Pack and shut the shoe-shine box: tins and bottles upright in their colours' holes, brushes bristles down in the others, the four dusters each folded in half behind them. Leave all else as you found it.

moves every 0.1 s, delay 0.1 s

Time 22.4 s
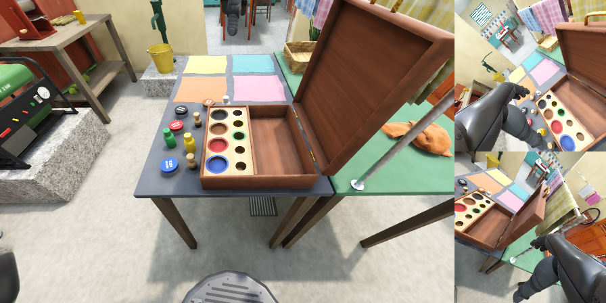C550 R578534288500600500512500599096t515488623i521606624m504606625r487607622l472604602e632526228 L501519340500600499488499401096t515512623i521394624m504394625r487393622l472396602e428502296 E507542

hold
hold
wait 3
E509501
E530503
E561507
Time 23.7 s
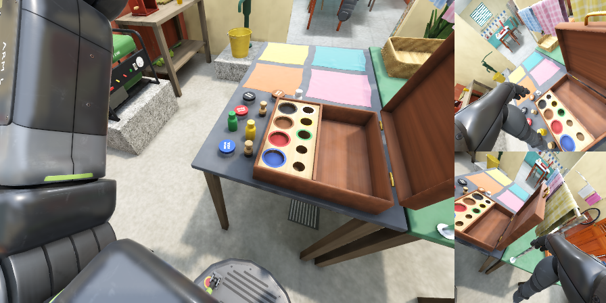C552 R596533247500600500555500583096t515488623i521606624m504606625r487607622l472604602e617525169 L551519328500600499445499417096t515512623i521394624m504394625r487393622l472396602e466501322 E534546

E649518
E632516
E607513
E574510
hold
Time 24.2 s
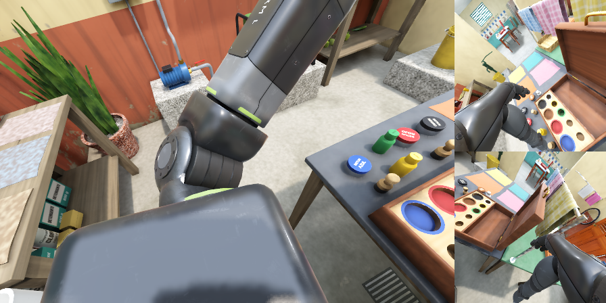C552 R581533176500600500598500521096t515488623i521606624m504606625r487607622l472604602e541525106 L606519266500600499402499479096t515512623i521394624m504394625r487393622l472396602e540501321 E578551

hold
hold
hold
hold
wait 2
B501502497
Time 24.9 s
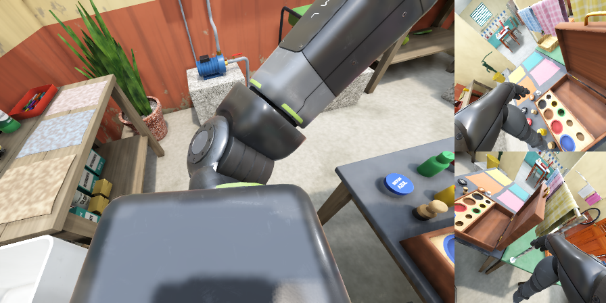C552 R573533165500600500600500507096t515488623i521606624m504606625r487607622l472604602e523525101 L609519250499600500400499493096t515512623i521394624m504394625r487393622l472396602e552501314 E586552

B503512486
B506526468
B510540451
B512548442
B513551439
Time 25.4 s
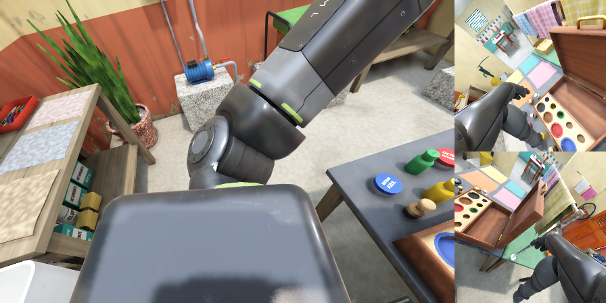C552 R572533166500600501600500507096t515488623i521606624m504606625r487607622l472604602e523525104 L609518251500600500400500493096t515512623i521394624m504394625r487393622l472396602e552501317 E586552

B512547442
B510538453
B507525469
B503511486
B498506494
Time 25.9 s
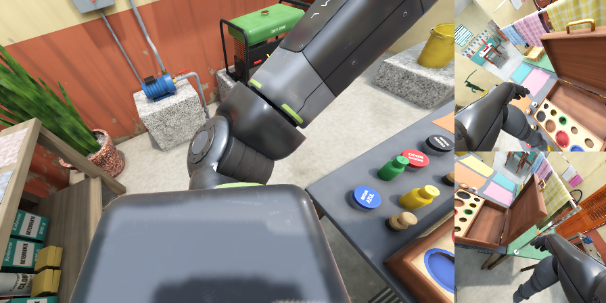C552 R573533165500600500600500507096t515488623i521606624m504606625r487607622l472604602e523525100 L609519250499600499400499493096t515512623i521394624m504394625r487393622l472396602e552501313 E586552

B493513492
B489525483
B485535476
B482545471
B479553466
